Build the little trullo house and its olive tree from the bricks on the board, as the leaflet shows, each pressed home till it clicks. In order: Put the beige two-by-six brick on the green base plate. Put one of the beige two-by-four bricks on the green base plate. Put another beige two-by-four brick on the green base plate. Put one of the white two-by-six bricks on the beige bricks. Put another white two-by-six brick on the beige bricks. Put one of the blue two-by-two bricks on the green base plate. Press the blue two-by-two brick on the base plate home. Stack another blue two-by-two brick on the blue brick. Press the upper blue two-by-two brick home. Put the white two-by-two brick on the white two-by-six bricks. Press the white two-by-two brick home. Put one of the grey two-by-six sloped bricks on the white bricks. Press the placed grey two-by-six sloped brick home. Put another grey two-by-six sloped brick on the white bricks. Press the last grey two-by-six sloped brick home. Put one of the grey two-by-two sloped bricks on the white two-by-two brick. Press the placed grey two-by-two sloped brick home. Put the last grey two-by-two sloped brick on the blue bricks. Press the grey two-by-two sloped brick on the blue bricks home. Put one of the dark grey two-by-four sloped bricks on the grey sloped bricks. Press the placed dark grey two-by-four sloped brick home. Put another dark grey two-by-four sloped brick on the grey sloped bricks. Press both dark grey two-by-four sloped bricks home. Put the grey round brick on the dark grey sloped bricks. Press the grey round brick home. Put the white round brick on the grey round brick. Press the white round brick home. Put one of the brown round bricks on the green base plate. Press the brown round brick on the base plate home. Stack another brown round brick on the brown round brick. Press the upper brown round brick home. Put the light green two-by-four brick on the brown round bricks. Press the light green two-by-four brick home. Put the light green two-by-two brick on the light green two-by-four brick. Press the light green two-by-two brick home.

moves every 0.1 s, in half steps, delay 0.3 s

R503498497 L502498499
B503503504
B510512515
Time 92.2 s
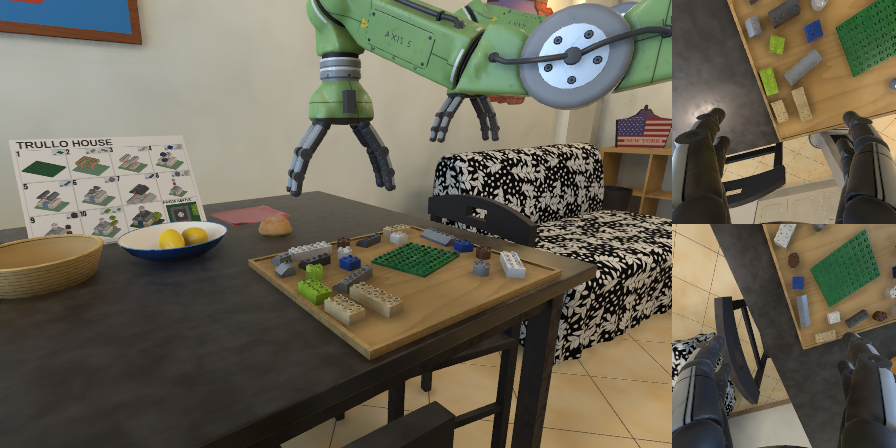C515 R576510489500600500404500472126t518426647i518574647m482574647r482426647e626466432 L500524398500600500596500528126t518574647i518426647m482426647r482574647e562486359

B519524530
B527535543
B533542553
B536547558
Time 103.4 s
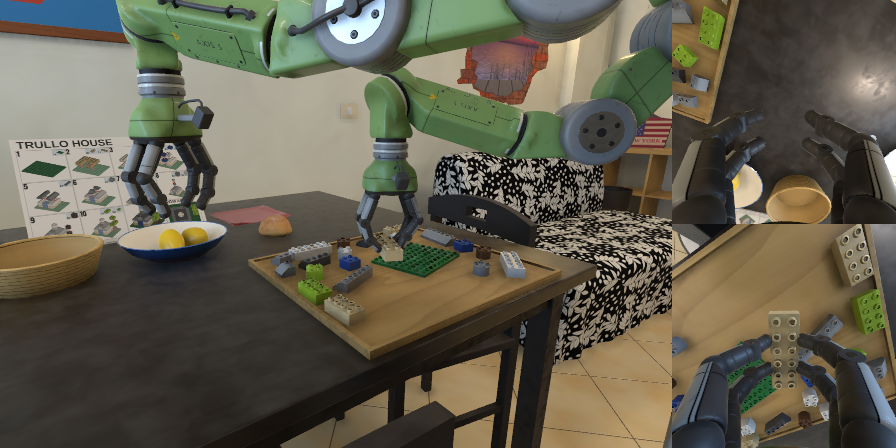C515 R522553421499600500400499496024t518481645i518521646m482521646r482480645e597506404 L438530390500600501445500416044t518530647i518470646m482470646r482530646e508476357

R527508574502554499500
R526514569502550499500
R522520562503544500500
R521524550501536502500
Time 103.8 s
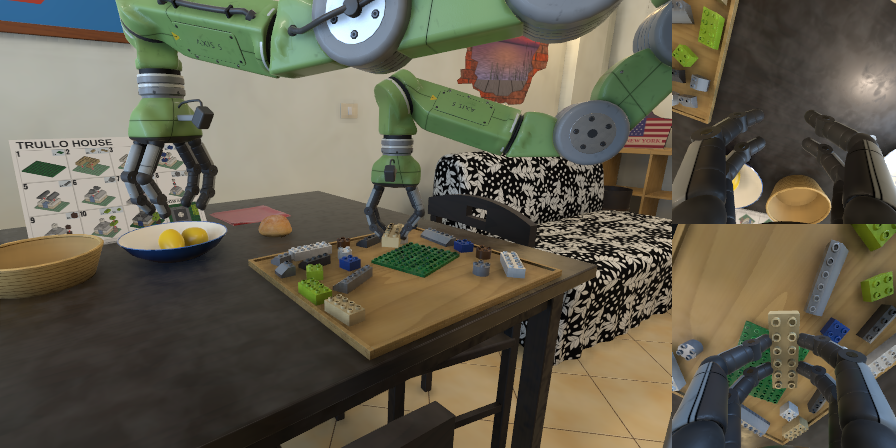C515 R527553435499600499405500531024t518481645i518521646m482521646r482480645e598506407 L438530390500600501445500416044t518530647i518470646m482470646r482530646e508476357

R514528535501526502500
R509530521502514499500
R505526509502506499500
R504518502501502502500
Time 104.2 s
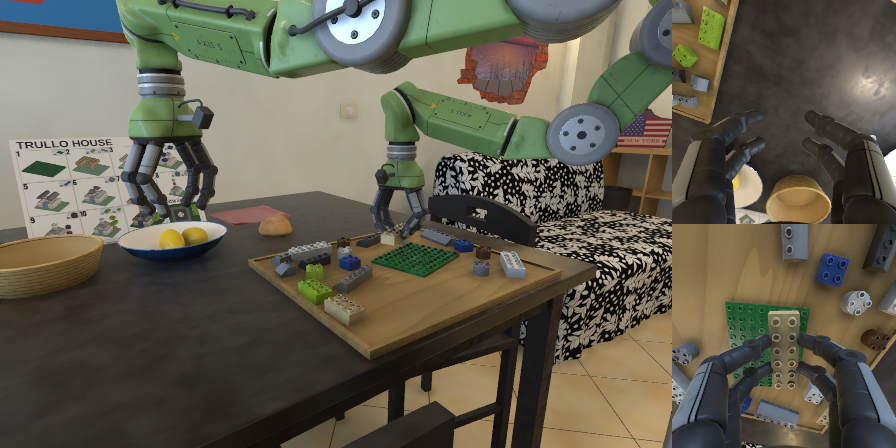C515 R532558448499600500420500560024t518481645i518521646m482521646r482480645e598507410 L438530390500600501445500416044t518530647i518470646m482470646r482530646e508476357

R503512497
R503508497
R502504499
R501502502
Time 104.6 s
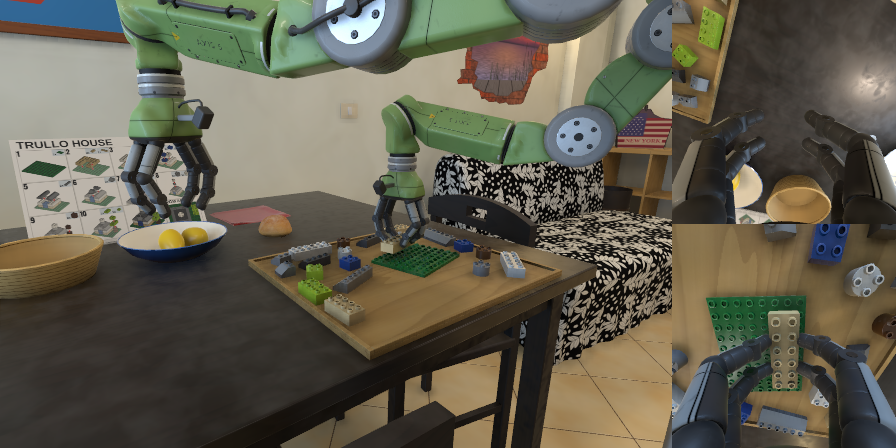C515 R533563451500600500425500566024t518481645i518521646m482521646r482480645e599508411 L438530390500600501445500416044t518530647i518470646m482470646r482530646e508476357

R503502500
hold
hold
hold
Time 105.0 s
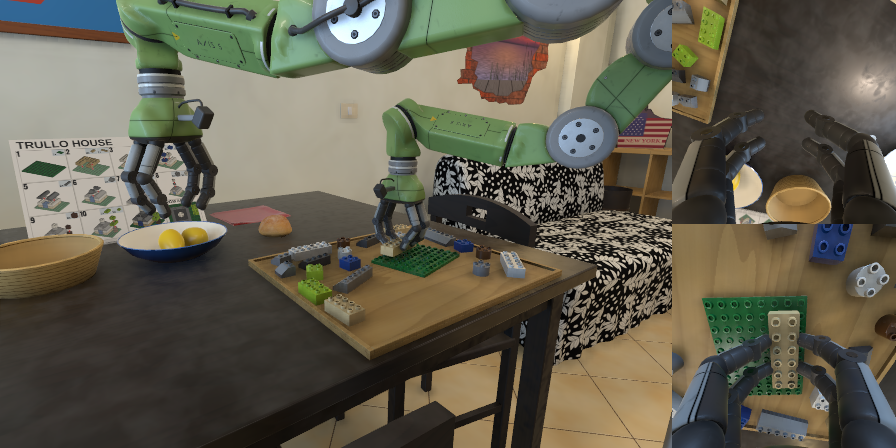C515 R533565451499600500425499566024t518481645i518521646m482521646r482480645e599508411 L438530390500600501445500416044t518530647i518470646m482470646r482530646e508476357

R504504499
R506508498
R506508498500498503500
R504506499
R504506499i500453468r500544472
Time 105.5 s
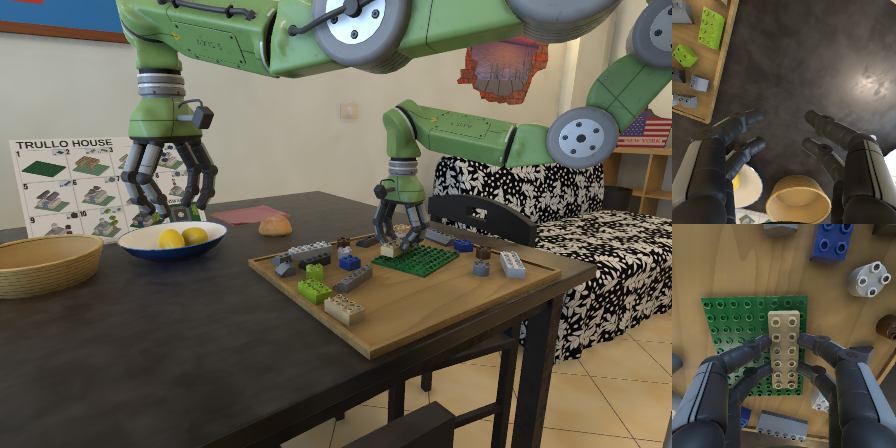C515 R533566451499600500425499566024t518481645i518521646m482521646r482480645e599508410 L438530390500600501445500416044t518530647i518470646m482470646r482530646e508476357

R503504500
R503504500
R503508500
R503516500 L503498500
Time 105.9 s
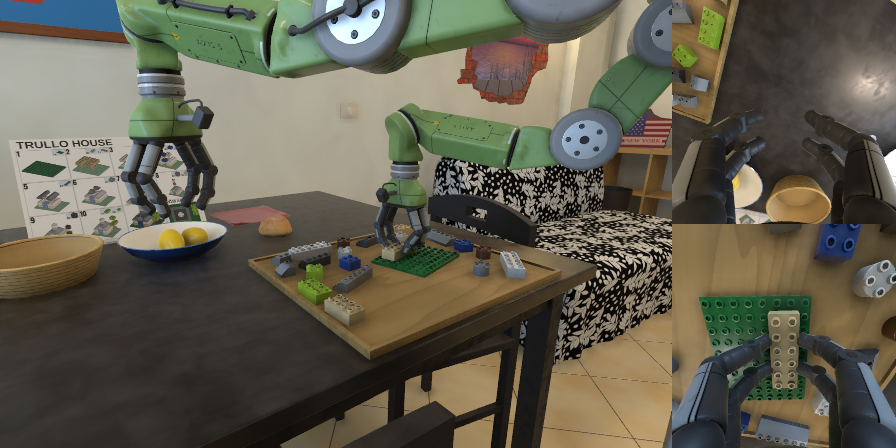C515 R533567451498600500424499565024t518481645i518521646m482520646r482480645e600509410 L438530390500600501445500416044t518530647i518470646m482470646r482530646e508476357

R503526500
R504536499i500455471m500455471r500545471
R504542499499500498500
R504538499
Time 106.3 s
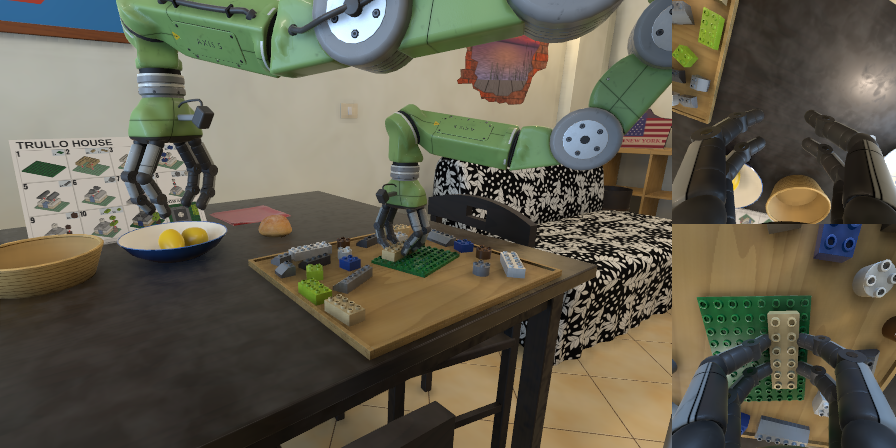C515 R533567451498600500424498565024t518480645i518520646m482520645r482480645e600509410 L438530390500600501445500416044t518530647i518470646m482470646r482530646e508476357

hold
R506528498
R506518498
R504514499
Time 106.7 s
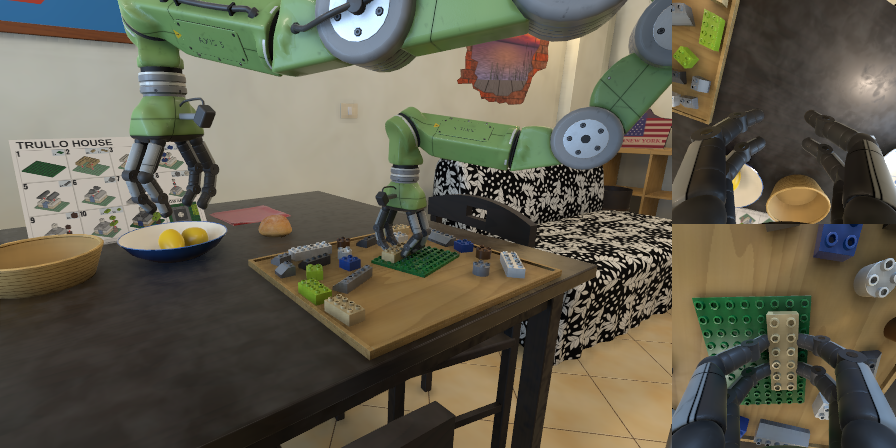C515 R533569451498600501424498565024t518479645i518520645m482519645r482479644e600508411 L439529389500600501445500416044t518530647i518470646m482470646r482530646e508476357

R504510499
hold
R504510499
hold
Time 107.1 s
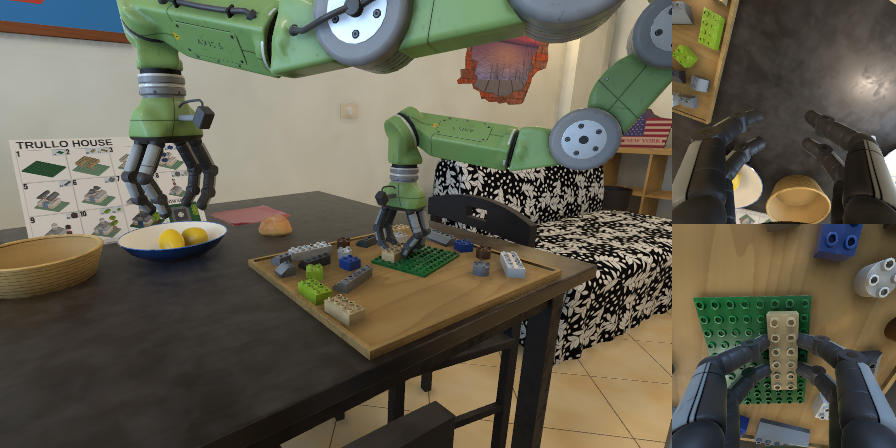C515 R533568451498600500424499565024t518479645i518520645m482519645r482479644e600509410 L438530390500600501445500416044t518530647i518470646m482470646r482530646e508476357

hold
R504506499t500518493i500474489m500475489r500526490 L498496488
R504502499t500501500i500499500m500499500r500501500 L494492477
R504500499t500499500i500501500m500500501r500499500 L487486456
Rt500498500m500501500r500499500 L482482440
R504500499t500498500i500501500m500501500r500499500 L479480430e489498480
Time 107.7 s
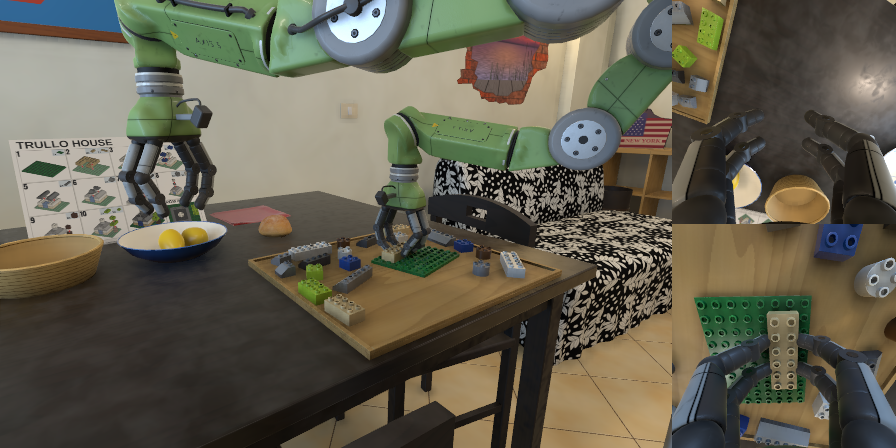C515 R533568451499600500424499565025t518479645i518520645m482520645r482479645e600509410 L438529388500600501445500416044t518530647i518470646m482470646r482530646e508476357

R504496499t500498500i500501500m500501500r500499500 L479480427e486500480
R503488497t500494500i500507500m500507500r500494500 L480480434
R500476497t500494501i500508501m500508501r500492501 L484482446
R498462491500496500500i500506501r500494501 L491488464
